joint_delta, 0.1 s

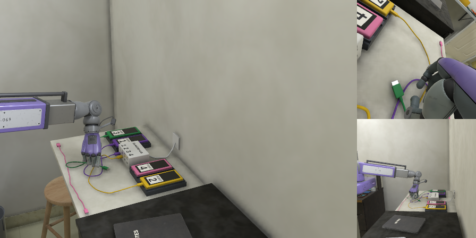R joints -22 78 93 -25 -98 130, 559 117 22, 4 9 -100, -30 -95 -9, 3, tips 18 32 104, 18 63 105, 6 36 86, -9 31 78, -18 32 70. Torso joints 704. Base. Camera 263 -1152 781, 42 82 -39, 89 -45 3

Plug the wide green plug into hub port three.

R488495500480496536501t500498500i500499500m500500501r500500500l500500501 B500500500
